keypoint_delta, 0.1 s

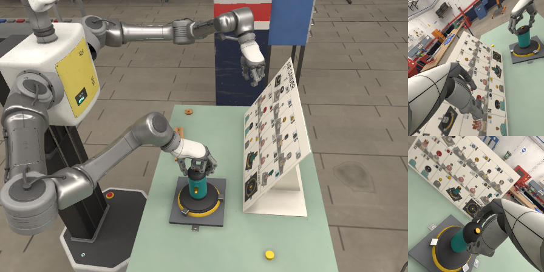R -55 752 688, 3 100 0, 100 -3 4, 50, tips 13 15 134, 26 80 135, 6 82 135, -11 46 60. L 148 655 1046, 0 100 0, -42 0 91, 15, tips 16 -29 122, 18 -72 124, 7 -47 80, -11 -44 71. Base. Camera 910, -3 66 75, 100 4 0

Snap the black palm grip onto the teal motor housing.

R501510500513498501483500499t504541489i498480495m500481494r500500500 L501501500502499495498499503t500500500i500500500m500500500r500500500 B500500500
